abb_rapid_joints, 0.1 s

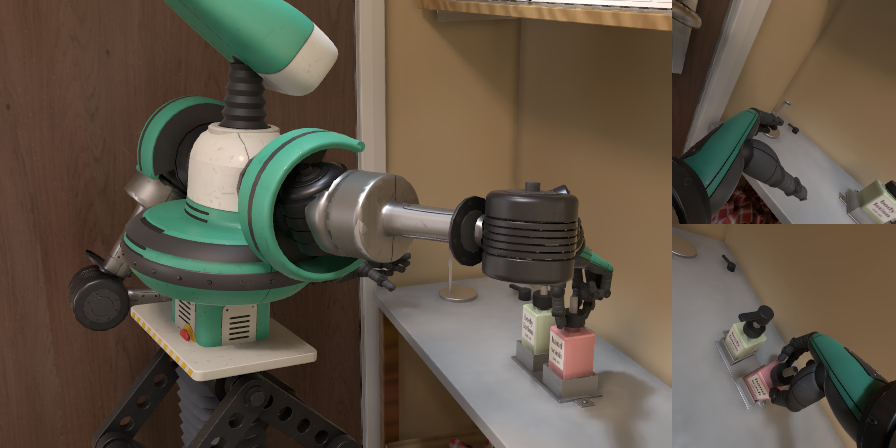R joints 119 78 -122 126 63 -50 43, 464 -247 131, 0 -1 -100, 97 26 0, 43, tips 15 18 124, 24 76 125, 6 76 125, -10 40 66, -21 40 59. L joints -38 6 -6 139 4 -14 68, 394 127 107, 66 -69 -30, -75 -65 -14, 96, tips 15 12 123, 21 -106 124, 4 -106 125, -13 -107 122, -28 -104 102. Torso joints 267. Base. Camera -474 -1121 652, 49 83 -28, 86 -51 -3
T_ROB_R: MoveAbsJ [119.2,77.7,-122.3,125.8,63.5,-50.0,42.7], vmax, fine, tool0;
T_ROB_R: g_MoveTo 43.1;
T_ROB_R: Set_thumb [15.3,18.0,124.1];
T_ROB_R: Set_index [24.1,76.1,125.1];
T_ROB_R: Set_middle [6.3,76.1,125.3];
T_ROB_R: Set_ring [-9.9,40.3,65.8];
T_ROB_R: Set_little [-21.1,39.6,59.3];
T_ROB_L: MoveAbsJ [-37.6,5.7,-6.2,138.9,4.3,-14.2,68.4], vmax, fine, tool0;
T_ROB_L: g_MoveTo 96.0;
T_ROB_L: Set_thumb [15.0,12.0,123.1];
T_ROB_L: Set_index [21.1,-105.7,124.2];
T_ROB_L: Set_middle [4.0,-106.2,125.3];
T_ROB_L: Set_ring [-12.5,-106.9,121.5];
T_ROB_L: Set_little [-28.1,-104.4,102.2];
Set_torso [267.2];
Set_base [0.0,0.0,0.0];

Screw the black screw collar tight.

T_ROB_R: MoveAbsJ [118.2,79.0,-121.2,119.5,85.4,-43.1,6.3], vmax, fine, tool0;
T_ROB_R: g_MoveTo 43.2;
T_ROB_R: Set_thumb [15.4,18.3,124.1];
T_ROB_R: Set_index [24.1,75.9,125.1];
T_ROB_R: Set_middle [6.3,76.2,125.3];
T_ROB_R: Set_ring [-9.9,40.3,65.5];
T_ROB_R: Set_little [-20.9,39.6,59.4];
T_ROB_L: MoveAbsJ [-37.5,5.7,-6.2,138.9,4.3,-14.2,68.4], vmax, fine, tool0;
T_ROB_L: Set_index [21.1,-105.6,124.2];
Set_base [-0.1,0.0,0.0];
